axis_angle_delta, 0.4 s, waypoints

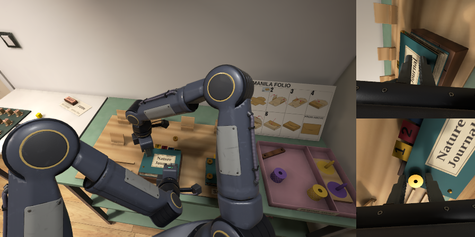R 478 -83 101, 0 0 -100, -100 7 0, 33. L 353 -147 106, 73 -38 -57, -51 26 -82, 12. Base. Camera 46 -34 714, 64 -29 -71, -41 -91 0

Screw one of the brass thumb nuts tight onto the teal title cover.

right position: 0.0 0.0 0.0; rotation: 0.38 0.93 0.00 0.1; gripper: 1.1
left position: 0.0 0.1 -0.5; rotation: 0.48 0.88 0.07 0.8; gripper: 1.3
base: 0.0 0.0 0.0
